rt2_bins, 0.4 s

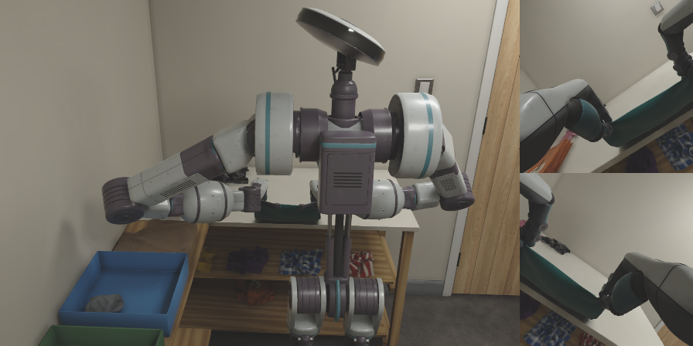R 463 25 929, 56 0 -83, 83 7 56, 0, tips 22 46 154, 30 62 155, 8 60 154. L 462 242 930, 55 -1 -83, -83 7 -55, 0, tips 20 -46 154, 27 -67 155, 6 -64 155. Base. Camera -1253 175 1815, 91 4 -41, 4 -100 0

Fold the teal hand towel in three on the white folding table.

0 114 128 118 129 94 129 255 128 128 128 128 128 128 128 128 128 115 128 118 127 93 128 255 128 128 128 128 128 128 128 128 128 128 128 128
